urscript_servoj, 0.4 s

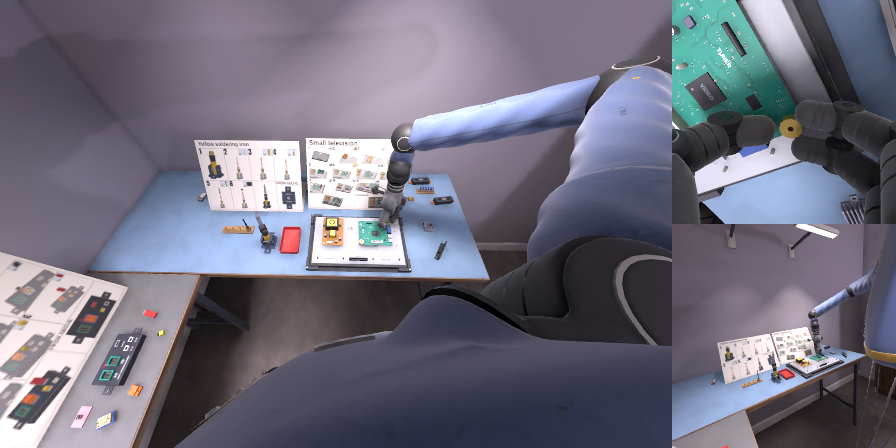R joints 93 65 -120 115 -68 -2 -166, 547 -433 824, -14 6 -99, 54 -83 -13, 13, tips 0 -18 159, 15 17 160, -15 17 160. Torso joints 770. Base. Head -22 54. Camera 123 -36 1575, 54 -22 -81, -37 -93 0
servoj([1.6189, 1.1371, -2.0935, 2.0155, -1.1801, -0.0434, -2.8897])
rq_move(233)
set_thumb([0.000, -0.018, 0.159])
set_index([0.015, 0.017, 0.160])
set_middle([-0.015, 0.017, 0.160])
set_torso([0.770])
set_base([0.000, 0.000, 0.0000])
set_head([-0.3844, 0.9438])

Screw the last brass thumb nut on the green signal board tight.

servoj([1.6174, 1.1371, -2.0926, 2.0143, -1.1805, -0.0430, -2.8895])
rq_move(244)
set_thumb([0.000, -0.013, 0.159])
set_index([0.015, 0.012, 0.160])
set_middle([-0.015, 0.012, 0.160])
set_base([0.000, 0.000, 0.0001])
